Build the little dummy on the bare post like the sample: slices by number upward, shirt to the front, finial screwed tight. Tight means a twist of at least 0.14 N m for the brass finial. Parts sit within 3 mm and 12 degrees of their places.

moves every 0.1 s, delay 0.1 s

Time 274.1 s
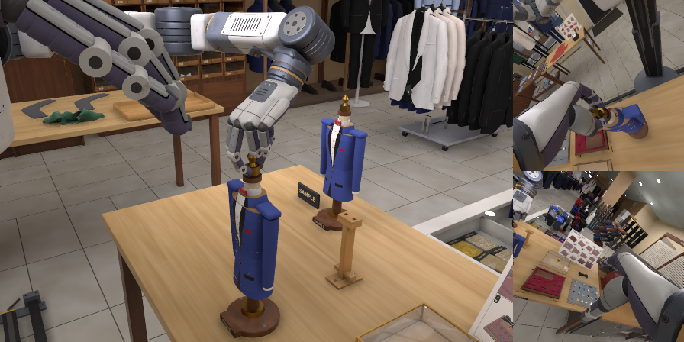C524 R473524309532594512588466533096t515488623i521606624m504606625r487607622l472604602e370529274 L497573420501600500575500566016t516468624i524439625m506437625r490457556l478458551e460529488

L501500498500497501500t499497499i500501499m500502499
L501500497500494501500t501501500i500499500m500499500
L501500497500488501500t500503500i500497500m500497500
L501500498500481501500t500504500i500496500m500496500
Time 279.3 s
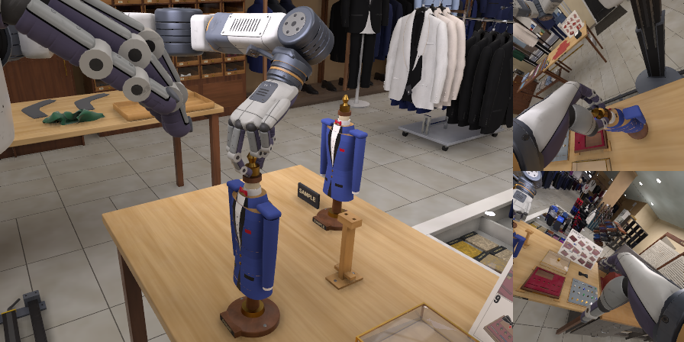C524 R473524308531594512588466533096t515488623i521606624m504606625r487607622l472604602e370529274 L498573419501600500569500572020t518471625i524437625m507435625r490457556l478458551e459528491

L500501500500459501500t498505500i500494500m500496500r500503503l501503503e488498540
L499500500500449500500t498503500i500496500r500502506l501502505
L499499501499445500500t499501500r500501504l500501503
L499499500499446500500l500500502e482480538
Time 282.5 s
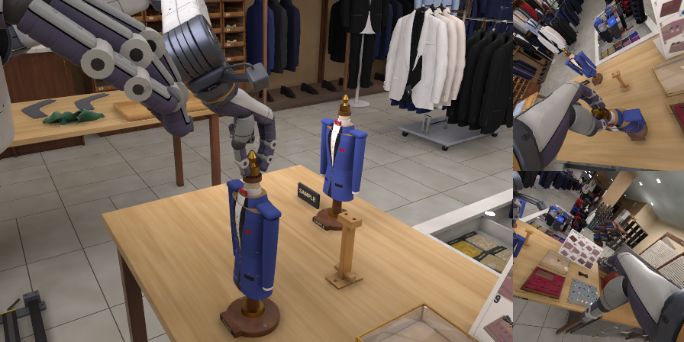C524 R473524308531594512588466533096t515488623i521606624m504606625r487607622l472604602e370530274 L498574419500600500425500434018t516470624i524438625m506436625r490460566l479461560e457502481

L499499501500556500500t500489497m500505498r500500497e489497550
L500499501500556500500t499489497i499504499m500506498r500500497l501499497
L500499501500555500500r500500497e486504548
L501499501499554500500t498490497r500500497l500500498
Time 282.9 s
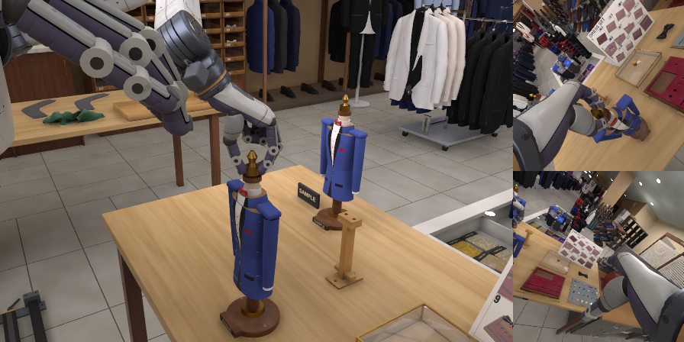C524 R473524309532594512588466533096t515488623i521606624m504606625r487607622l472604602e370530274 L497574419499600501400499501016t517469624i523438624m506437625r490460562l479460556e453502499

L501499501499552500500i500504499r500500497l500500498e487508536
L501499501499549500500e489504526
L501499501499544500500r500499497l500499498
L502499500499540500500
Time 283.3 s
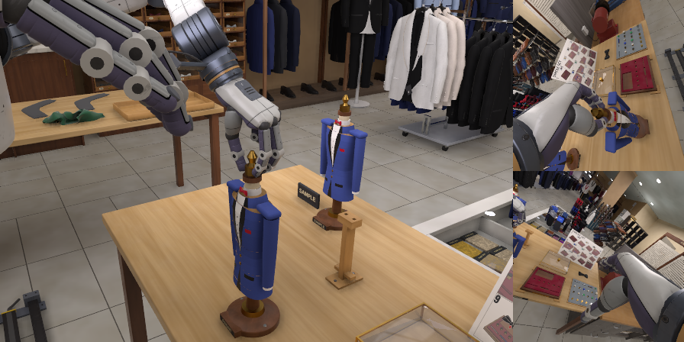C524 R473524309532594512588466533096t515488623i521606624m504606625r487607622l472604602e370529274 L497574419500600501423499564016t517468624i524438625m506437625r490460559l479460553e449504510

L502499499499539500500e502532511
L502499499499539500500t498490497r499499499l500499499e505548508
L502499500499542500500e509562499
L502499500499546501500e511555487
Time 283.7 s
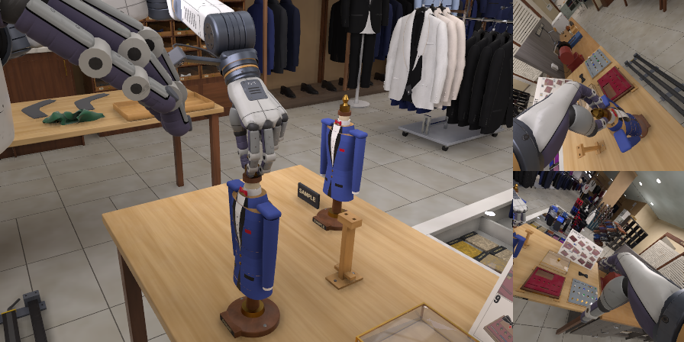C524 R473524309532594512588466533096t515488623i521606624m504606625r487607622l472604602e370529274 L497574419501600501458499591016t516469624i524439624m506437625r490459557l478459552e450514512

L502500500499552501500t497489497m500504499r500498499l500499499
L502500499500555501500
L502499499500556501500
L501500498500556501500e518503445
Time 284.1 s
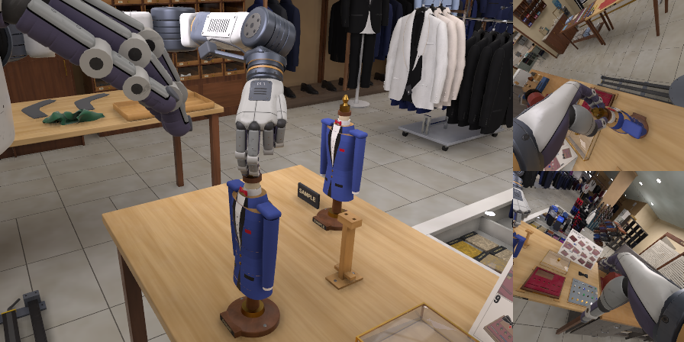C524 R473524309531594512588466533096t515488623i521606624m504606625r487607622l472604602e370530274 L498574420501600500522499598016t516468624i524438625m506437625r490457556l478458551e455531505

L501500498500547501500t498494498i499503499m500503499e514494451
Lt500499500i500501500m500501500
L500499498500503501500t500502500i500498500m500498500
L500499499500487501500t500504500i500497500m500496500
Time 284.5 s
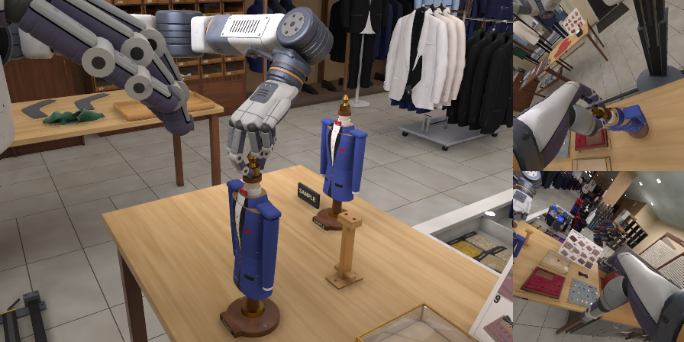C524 R473524308531594512588466533096t515488623i521606624m504606625r487607622l472604602e370529274 L498574419501600500573500569017t516469624i524437625m506436625r490457556l478458551e460530489

L500500500500475501500t500504500i500496500m500495500e494500524
L500501501500462501500
L499501501500451500500t500502500m500498500r500502502l500501501e484493548
L498500501500445500500t499502500i500499500r500501503l501502505
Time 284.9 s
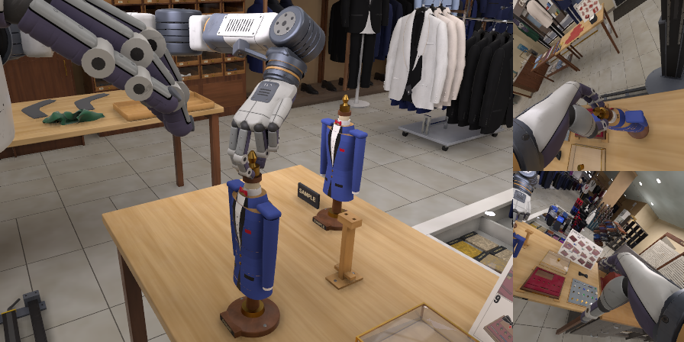C524 R474524308531594512588466533096t515488623i521606624m504606625r487607622l472604602e370529274 L498574419500600500543500590026t516473624i524433625m506432625r490457556l478458551e456530501

L498498500499445500500i500499500r500502507l500501503
L499498499499449500500r500500505l501502505e485474529
L499500499499454500500i500499500r500500502l500500503e488467519
L499500499499457500500r500500502l500500503
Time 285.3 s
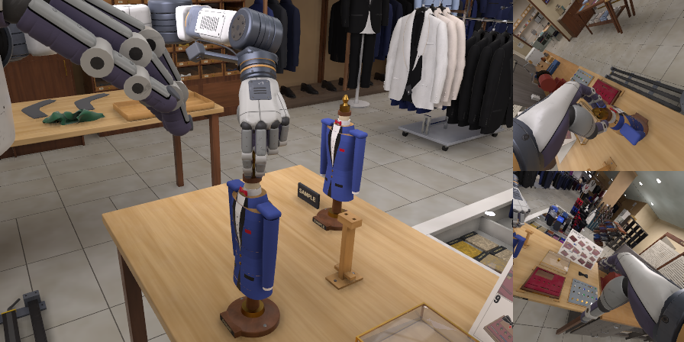C524 R473524309532594512588466533096t515488623i521606624m504606625r487607622l472604602e370530274 L498574419500600501482499598028t515475624i524432625m506431625r490459562l478460555e452524511

L499500499499458500500r500500502l500500502e495469501
L500499499499458500500e498468493
L500500499500457500500r500500502
L500500499500455500500l501500501
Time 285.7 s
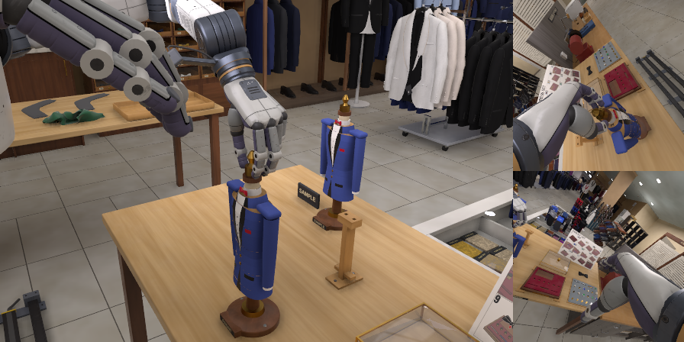C524 R473524309531594512588466533096t515488623i521606624m504606625r487607622l472604602e370529274 L497574419500600500428500570029t515475624i524431625m506431625r490458564l478460558e450509511

L500500499500451500500r500501501
L501500499500447500500r500501501l501501501e513490465
L501499499500444500500
L501499499501443500500e515492451
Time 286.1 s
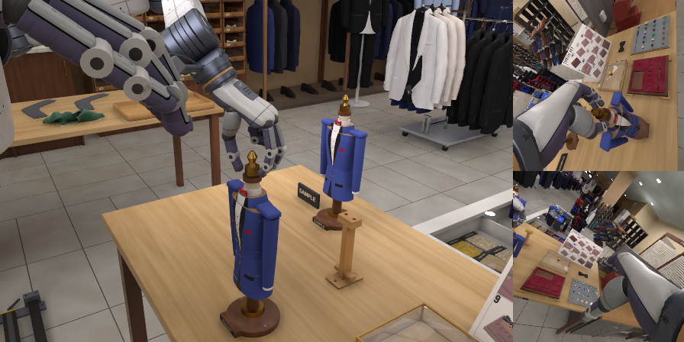C524 R473524309531594512588466533096t515488623i521606624m504606625r487607622l472604602e370530274 L497574419500600499401500512029t515475624i524431625m506431625r490459566l479461560e454505499

L501500499501444501500
L500501499501444501500e512502449
L500501500500445501500
L500500500501445501500t500498500i500501500m500503500
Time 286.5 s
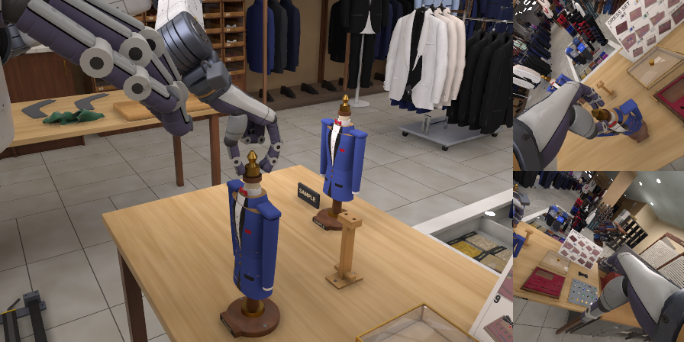C524 R473524308532594512588466533096t515488623i521606624m504606625r487607622l472604602e370529274 L498574419500600499413500450029t515475624i524431625m506431625r490460566l479461560e458505486

L499500500501460501500t500496500i500504500m500505500e504508467
L498501499501483501500t500496500m500505500
L499500500500505500500t500496500i500504500m500505500
L499500500500517500500t500496500i500504500m500501500
